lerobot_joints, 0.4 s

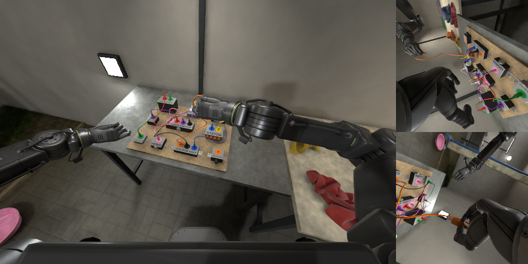R joints 73 50 -72 137 29 -44 -19, 479 -16 344, 93 18 -33, -17 98 4, 1, tips 15 29 90, 15 48 91, 5 37 52, -9 36 47, -18 35 43. L joints 124 93 -145 116 -29 18 30, 489 321 203, 87 -5 -49, 5 100 -1, 32, tips 13 -9 91, 13 -70 92, 5 -36 62, -8 -33 55, -18 -33 50. Torso joints 821. Base. Head 0 50. Camera 130 1 622, 64 0 -77, 0 -100 0
{"right_j1.pos": 72.6, "right_j2.pos": 49.7, "right_j3.pos": -72.3, "right_j4.pos": 137.2, "right_j5.pos": 29.4, "right_j6.pos": -43.7, "right_j7.pos": -19.2, "right_grip.pos": 1, "right_thumb_x.pos": 15.0, "right_thumb_y.pos": 29.3, "right_thumb_z.pos": 89.8, "right_index_x.pos": 15.5, "right_index_y.pos": 47.5, "right_index_z.pos": 91.1, "right_middle_x.pos": 5.1, "right_middle_y.pos": 37.4, "right_middle_z.pos": 52.3, "right_ring_x.pos": -8.5, "right_ring_y.pos": 35.6, "right_ring_z.pos": 47.3, "right_little_x.pos": -18.3, "right_little_y.pos": 35.2, "right_little_z.pos": 42.8, "left_j1.pos": 123.6, "left_j2.pos": 92.8, "left_j3.pos": -144.6, "left_j4.pos": 115.7, "left_j5.pos": -28.5, "left_j6.pos": 17.9, "left_j7.pos": 29.8, "left_grip.pos": 39, "left_thumb_x.pos": 12.6, "left_thumb_y.pos": -8.6, "left_thumb_z.pos": 91.2, "left_index_x.pos": 12.7, "left_index_y.pos": -69.6, "left_index_z.pos": 91.8, "left_middle_x.pos": 5.5, "left_middle_y.pos": -36.3, "left_middle_z.pos": 62.4, "left_ring_x.pos": -8.3, "left_ring_y.pos": -33.4, "left_ring_z.pos": 55.1, "left_little_x.pos": -18.3, "left_little_y.pos": -32.8, "left_little_z.pos": 49.7, "t1.pos": 821.2, "forward.pos": 0.0, "left.pos": 0.0, "turn_left.pos": 0.0, "pan.pos": 0.1, "tilt.pos": 50.0}

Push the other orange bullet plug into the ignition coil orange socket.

{"right_j1.pos": 85.4, "right_j2.pos": 32.3, "right_j3.pos": -70.7, "right_j4.pos": 126.7, "right_j5.pos": 41.0, "right_j6.pos": -49.8, "right_j7.pos": -21.0, "right_grip.pos": 0, "right_thumb_x.pos": 17.0, "right_thumb_y.pos": 45.1, "right_thumb_z.pos": 80.8, "right_index_x.pos": 18.5, "right_index_y.pos": 33.7, "right_index_z.pos": 82.8, "right_middle_x.pos": 5.1, "right_middle_y.pos": 37.4, "right_middle_z.pos": 52.3, "right_ring_x.pos": -8.8, "right_ring_y.pos": 35.0, "right_ring_z.pos": 47.2, "right_little_x.pos": -18.0, "right_little_y.pos": 35.2, "right_little_z.pos": 42.7, "left_j1.pos": 117.5, "left_j2.pos": 97.0, "left_j3.pos": -133.1, "left_j4.pos": 112.2, "left_j5.pos": -43.4, "left_j6.pos": 19.1, "left_j7.pos": 47.6, "left_grip.pos": 40, "left_thumb_x.pos": 12.9, "left_thumb_y.pos": -8.6, "left_thumb_z.pos": 91.9, "left_index_x.pos": 12.7, "left_index_y.pos": -69.6, "left_index_z.pos": 91.8, "left_middle_x.pos": 5.5, "left_middle_y.pos": -36.3, "left_middle_z.pos": 62.5, "left_ring_x.pos": -8.3, "left_ring_y.pos": -33.3, "left_ring_z.pos": 55.0, "left_little_x.pos": -18.1, "left_little_y.pos": -32.8, "left_little_z.pos": 49.8, "t1.pos": 822.7, "forward.pos": -0.1, "left.pos": 0.0, "turn_left.pos": 0.0, "pan.pos": -0.1, "tilt.pos": 50.1}
